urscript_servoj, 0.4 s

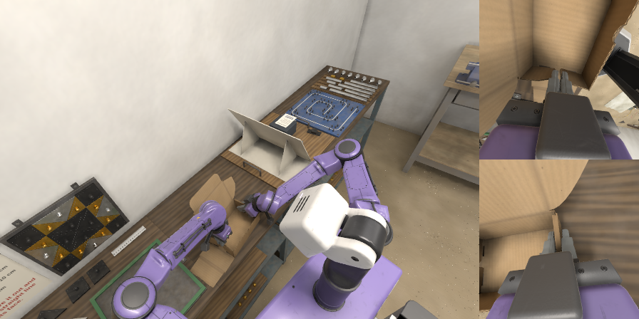R joints 104 52 56 125 -131 -60 101, 529 -139 36, 69 18 -70, 26 -97 1, 14. L joints 110 23 66 102 -50 -84 23, 454 36 62, 0 -1 -100, -96 -26 0, 6. Torso joints 673. Base. Camera 27 213 976, 56 -41 -72, -66 -74 -9
servoj([1.8122, 0.9024, 0.9778, 2.1889, -2.2916, -1.0401, 1.7665]) # right
rq_move(216) # right
servoj([1.9155, 0.4016, 1.1531, 1.7882, -0.8784, -1.4667, 0.3932]) # left
rq_move(238) # left
set_torso([0.673])
set_base([0.000, 0.000, 0.0000])

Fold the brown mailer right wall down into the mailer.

servoj([1.7541, 0.8785, 0.9638, 2.1423, -2.3634, -1.0079, 1.7909]) # right
rq_move(221) # right
servoj([1.9137, 0.3990, 1.1493, 1.7818, -0.8828, -1.4676, 0.3876]) # left
rq_move(228) # left
